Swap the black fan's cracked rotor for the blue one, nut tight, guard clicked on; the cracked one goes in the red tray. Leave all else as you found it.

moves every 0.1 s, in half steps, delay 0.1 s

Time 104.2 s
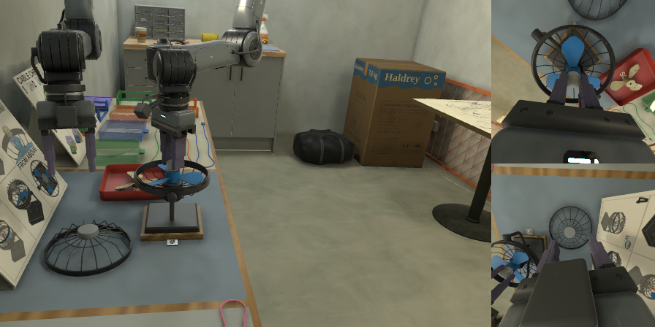C522 R426582425509598480408500461058e396533523 L467590460500600500434500575025e500532536

L500500500500608500500
L498500501500608500500
L498500501500608500500
L500500500500608500500
L500500500500608500500
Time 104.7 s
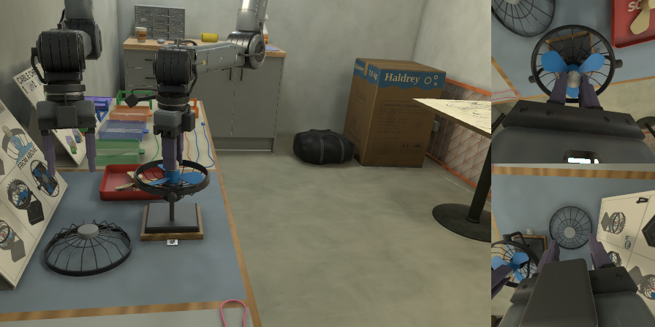C522 R426582425509598480408500461058e396533523 L467590460500600500531500595025e502534541

L498500501500606500500
L498500501500608500500
L499500503500608500500
L501500502500608500500
L501500502500608500500
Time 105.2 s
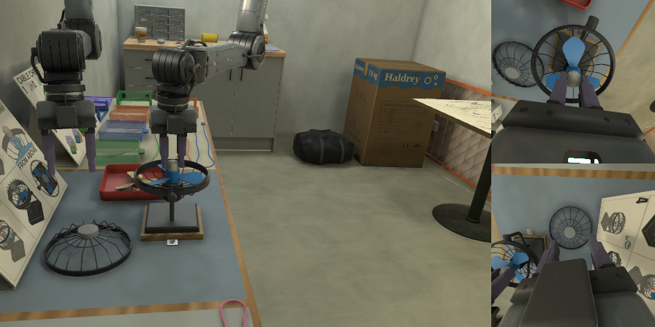C522 R426582425509598480408500461058e396533523 L467590460500600500598500522025e502535543

L500500500500606500500
L500500500500606500500
L500500500500608500500
L500500500500608500500
L500500500500608500500
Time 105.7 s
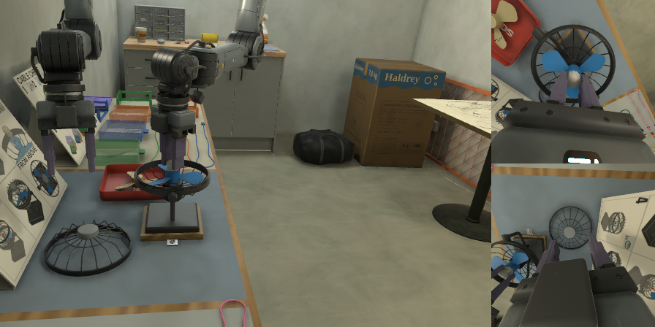C522 R426582425509598480408500461058e396533523 L467590460500600500569500428025e501534543

L500500500500608500500
L500500500500608500500
L502500499500608500500e492490473
L502500499500608500500
L502500499500606500500
